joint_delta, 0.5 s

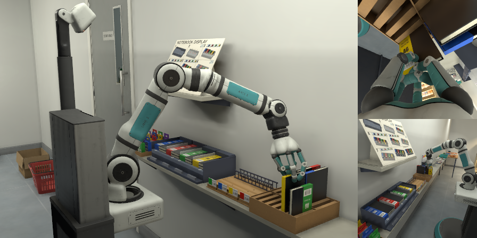R joints 24 23 92 -24 58 77, 571 -320 171, 1 -37 -93, 0 -93 37, 18, tips 0 -9 145, -15 4 116, 11 18 145, -11 18 146, 20 8 90. Torso joints 559. Base. Camera -465 -1173 637, 54 82 -19, 84 -55 -2

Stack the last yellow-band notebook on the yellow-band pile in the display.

R458453485470576354484t500516488i498502496m493488492r507488493l500499504 B500500500
